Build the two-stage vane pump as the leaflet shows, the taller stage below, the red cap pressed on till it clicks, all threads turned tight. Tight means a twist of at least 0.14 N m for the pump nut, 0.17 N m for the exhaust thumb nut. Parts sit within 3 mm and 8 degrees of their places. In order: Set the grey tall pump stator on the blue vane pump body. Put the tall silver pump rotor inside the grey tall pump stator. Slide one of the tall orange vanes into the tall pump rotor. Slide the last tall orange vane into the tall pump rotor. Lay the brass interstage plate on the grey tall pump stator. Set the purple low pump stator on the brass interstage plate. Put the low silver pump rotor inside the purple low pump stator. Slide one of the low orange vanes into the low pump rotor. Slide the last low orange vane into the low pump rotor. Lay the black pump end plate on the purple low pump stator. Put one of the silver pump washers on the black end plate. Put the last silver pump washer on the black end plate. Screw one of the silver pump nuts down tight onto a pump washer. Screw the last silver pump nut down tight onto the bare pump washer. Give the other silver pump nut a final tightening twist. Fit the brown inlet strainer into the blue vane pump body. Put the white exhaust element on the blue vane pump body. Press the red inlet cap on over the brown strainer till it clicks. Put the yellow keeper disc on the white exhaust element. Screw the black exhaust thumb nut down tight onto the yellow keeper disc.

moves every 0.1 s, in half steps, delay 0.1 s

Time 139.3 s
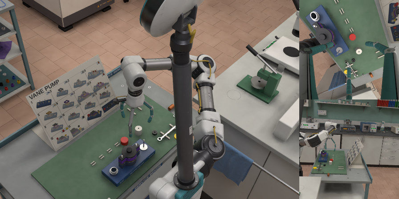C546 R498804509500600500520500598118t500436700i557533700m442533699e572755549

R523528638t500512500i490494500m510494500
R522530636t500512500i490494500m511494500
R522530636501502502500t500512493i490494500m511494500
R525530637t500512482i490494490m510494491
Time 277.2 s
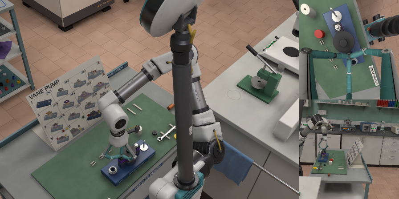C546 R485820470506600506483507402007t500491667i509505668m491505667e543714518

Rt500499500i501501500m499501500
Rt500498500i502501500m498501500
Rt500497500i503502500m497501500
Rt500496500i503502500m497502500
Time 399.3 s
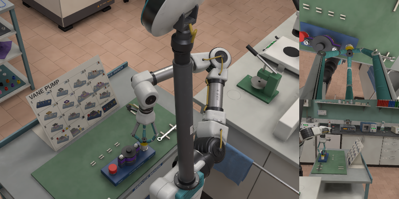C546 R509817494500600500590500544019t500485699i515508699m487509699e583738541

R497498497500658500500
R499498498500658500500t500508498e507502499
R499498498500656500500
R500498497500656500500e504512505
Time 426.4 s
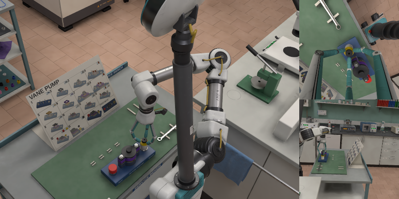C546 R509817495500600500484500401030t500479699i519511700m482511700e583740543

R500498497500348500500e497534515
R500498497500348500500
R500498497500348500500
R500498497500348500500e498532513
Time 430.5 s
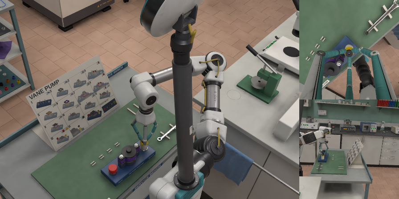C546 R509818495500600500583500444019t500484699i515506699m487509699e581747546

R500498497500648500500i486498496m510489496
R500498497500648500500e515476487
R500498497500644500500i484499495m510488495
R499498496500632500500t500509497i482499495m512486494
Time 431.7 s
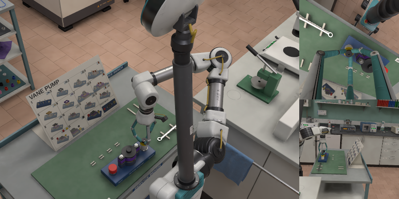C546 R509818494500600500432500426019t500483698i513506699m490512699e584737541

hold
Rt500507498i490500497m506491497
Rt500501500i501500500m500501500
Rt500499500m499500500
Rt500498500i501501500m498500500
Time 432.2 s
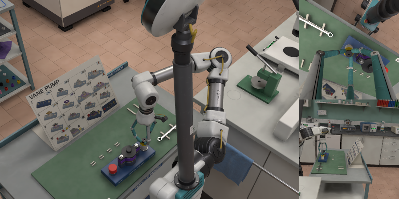C546 R509818495500600500432500427021t500482699i515506699m491514699e584737541

Rt500498500i501501500m497499500
Rt500498500i501502500m497500500
hold
Rt500501500i501501500m498500500
R500496497502480499500t500500501i503502500m496499500
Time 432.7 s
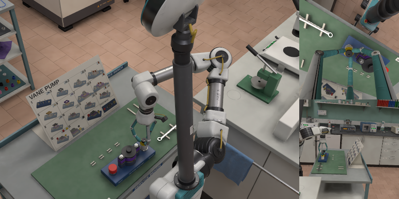C546 R509818495500600500432500427026t500479699i516508699m487514699e584737541

R500492497502442499500m495498500
R500490497500408500500t500498500e502520509
R500488497500388500500i500501500m498499500
R500486497500380500500t500499500i500501500
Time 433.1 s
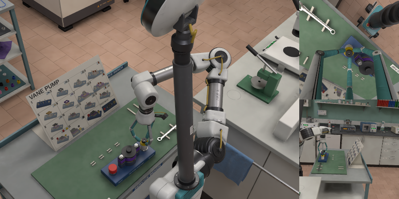C546 R509817495500600500451500413030t500479700i519510699m482512699e583738542

R500486497500376500500m499499500
R500488497500376500500e499526511
R500488497500376500500e501522510
R500486497501376502500e501524510
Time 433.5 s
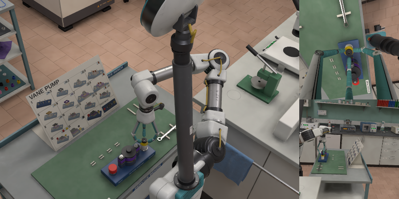C546 R509815495500600500517500401031t500478699i519511699m481511699e583742544

R500486497501376502500e498526510
R500488497500376500500e498524510
R500488497502376499500e499522511
R499486496500376500500e497522508
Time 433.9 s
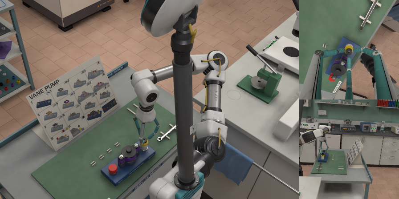C546 R509814495500600500576500435031t500478699i519511699m481511699e582745545

R499486496500376500500e496526511
R500488497500396500500e499522508
R500492497500432500500
hold
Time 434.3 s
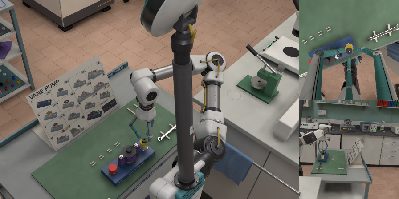C546 R509812495500600500600500496031t500478699i519511699m481511699e580748546

hold
hold
hold
Rt500499500
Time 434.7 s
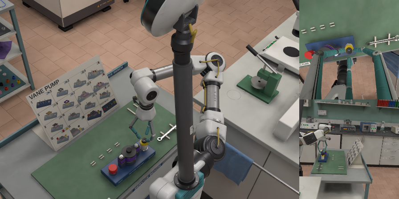C546 R509811495500600500599500511031t500478699i519511699m481511699e580748547

Rt500489503i509505503m491505503
Rt500465506i530517506m470517506
Rt500446503i550529503m450529503
Rt500448497i551529497m449529497
Rt500464494i533519494m467519494
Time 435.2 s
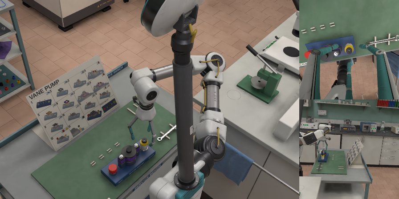C546 R509811495500600500599500511106t500440705i551529706m449529705e580748547

hold
hold
hold
Rt500503500i498499500m502499500
Rt500508500i493496500m507496500
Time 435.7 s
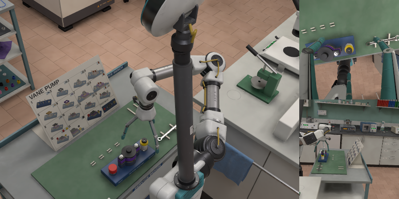C546 R509811495500600500599500511175t500404700i583548700m417548700e580748547

Rt500512500i490495500m510494500
Rt500511500i491495500m510495500
Rt500511500i491495500m510495500
Rt500511500i491495500m510495500
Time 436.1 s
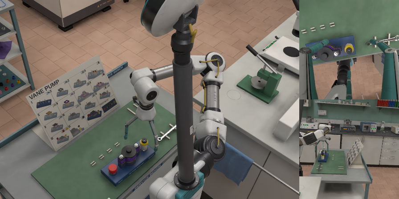C546 R509811495500600500599500511151t500419700i571541700m429541700e580748547

Rt500511500i492495500m509494500
Rt500511500i491495500m509494500
Rt500511500i491495500m509494500
Rt500511500i491495500m510495500
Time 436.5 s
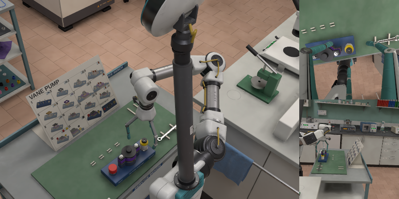C546 R509811495500600500599500511122t500434700i560535700m442533700e580748547

Rt500511500i491495500m510495500
Rt500511500i491495500m510495500
Rt500511500i491494500m510494500
Rt500512497i491494500m510494500
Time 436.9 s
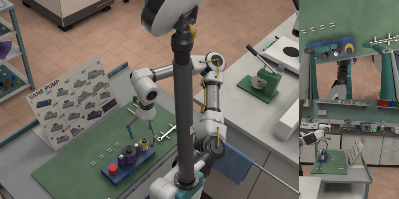C546 R509811495500600500599500511094t500449700i548528700m454527700e580748547

Rt500512486i490494499m510494491
Rt500512475i490494488m510494480
Rt500511473i489494478m510494470
Rt500511483i490494471m509495478
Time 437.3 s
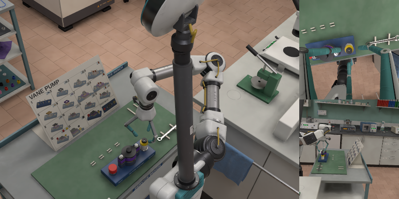C546 R509811495500600500599500511058t500467678i533519692m470517684e580748547

Rt500509494i491495481m508495490
Rt500503499i492496491m502499498
Rt500503500i498499498m504498499
Rt500501500i499500499m501500499
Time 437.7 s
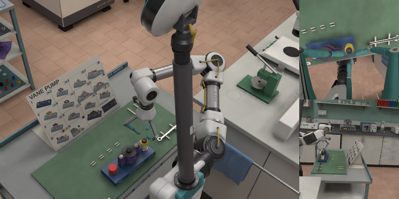C546 R509811495500600500599500511036t500476667i521512668m478513668e580748547

Rt500504498i496498498m505497498
Rt500501500i498499500m501499500
R500502497t500503499i497498499m503498499
R500514497t500499501i500500501m499500501
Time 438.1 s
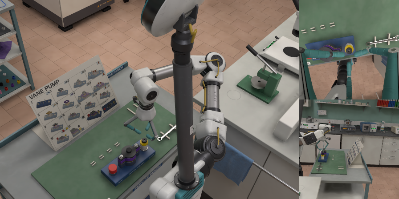C546 R509811495500600500599500511030t500479667i519511667m482511667e580748547

R502528496
R502540496
R503546497
R503546497
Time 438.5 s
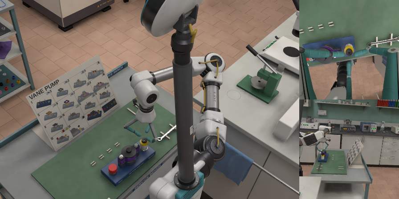C546 R509816495500600500599500511031t500479667i519511667m481511667e580750547

R500544497
R502538496
R500532497t500502500i498498500m502499500
R500520497t500505500i496497500m504498500
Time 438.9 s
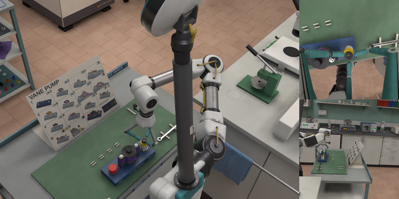C546 R509823495500600500599500511031t500479667i519511667m481511667e579753548

R500510497i496497500m504498500
Rt500499500i496498500m504498500
Rt500498500i496498500m504498500
Ri500501500m500500501
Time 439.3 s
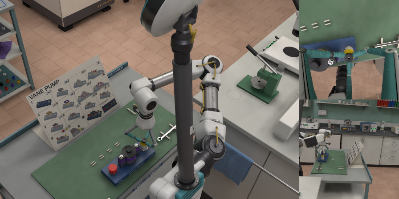C546 R509825495500600500599500511022t500481667i514508668m486508667e579755549

Rt500509496i492496495m507496496
Rt500516491i484491489m516491489
Rt500516491i482490489m517491489
Rt500513493i484491491m515492491
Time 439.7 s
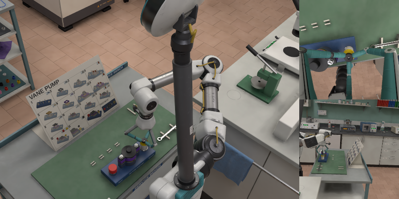C546 R509826495500600500599500511019t500483666i514508666m487507666e579755549

R500498497500502500500t500514492i482490489m517490489
R500498497500516500500t500516490i479489487m519489487
R500498497500530500500t500518489i477487485m521488485e509492495
R500498497501540502500m521488486
R500498497501546502500
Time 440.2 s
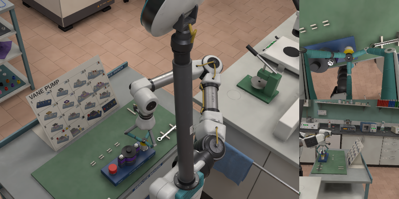C546 R509826494501600500600499504019t500483665i514507666m488508666e579754549

R500498497501548502500i476489486
R500498497498548501500
R500498494498548501500i475491485m519485486
R499498496498548501500
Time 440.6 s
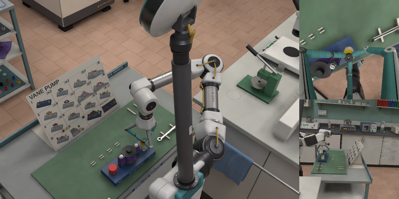C546 R509826495501600500598500479019t500484665i516505666m489510666e579752548

R500498497501548502500
R500498497501546502500t500517490i473495485m517482486
R500498497501534502500
Ri472497485m516480486
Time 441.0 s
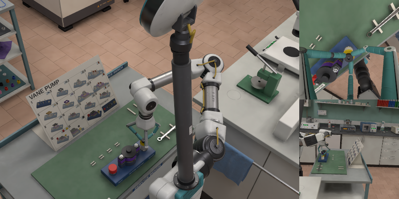C546 R509826495500600500589500454020t500484665i516503666m490512666e579752548

hold
Ri471498485m515478486
hold
hold
Rt500509496i486497494m509490494
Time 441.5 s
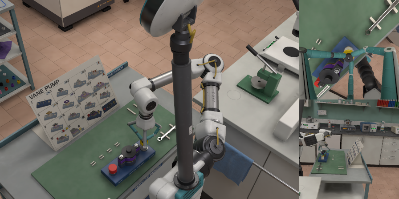C546 R509826495500600500585500448019t500484665i515504666m491513666e579752548

Rt500501500i500499500m501500500
Rt500499500i501500500m499500500
R502498496t500498499i501501500m498501500
R502498496t500498499i501502500m497501500
Rt500498500i501502500m497501500
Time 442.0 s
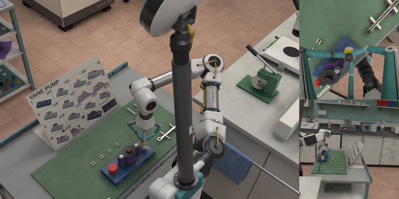C546 R509826495500600500585500447023t500482665i517504667m490514666e579752548

Rt500495501i504505500m493501500
Rt500494502i503505501m493499501
Rt500497502i502504501m494498501
Rt500501501i500503501
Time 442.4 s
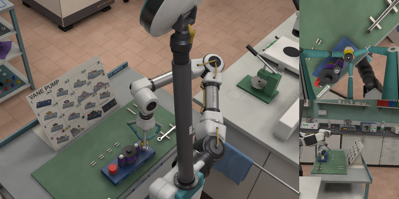C546 R509826494500600500585500447033t500476666i520509667m483514667e579752548

R500486497m498499500
R500466497t500501500i500501500e510488494
R500438497e515476490
R499414496
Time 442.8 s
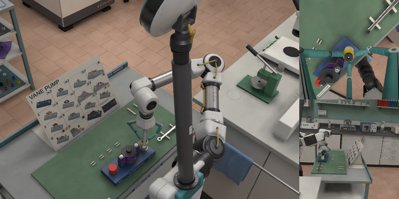C546 R509824495500600500585500447034t500477667i520511668m480512667e580751547

R499398496
R500390497
R500386497
R502384496e507460481
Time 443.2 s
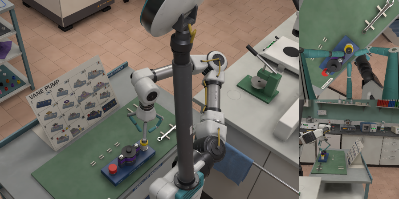C546 R509809494500600500585500447034t500477667i520512668m480512667e581745545

R500390494e504460480
R500402494e504466483
R499426496e505478490
R500456497
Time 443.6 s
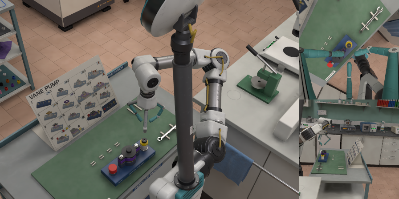C546 R509792494500600500585500447034t500477667i520512668m480512667e581738542

hold
hold
hold
hold
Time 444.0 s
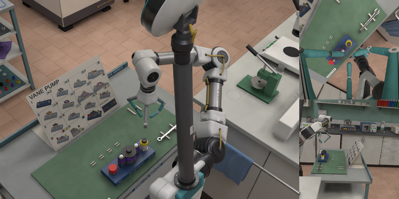C546 R509787494500600500585500447034t500477667i520512668m480512667e581736541

hold
hold
hold
hold
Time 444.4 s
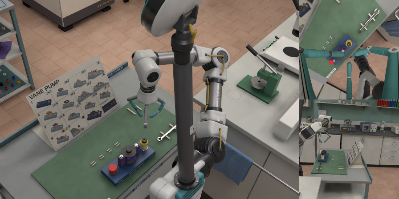C546 R509787494500600500585500447034t500477667i520512668m480512667e581736541

hold
hold
hold
hold
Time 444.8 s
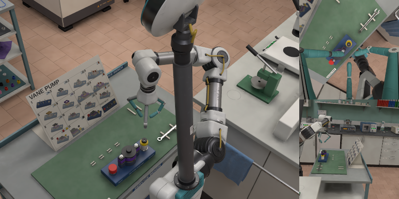C546 R509787494500600500585500447034t500477667i520512668m480512667e581736541

done
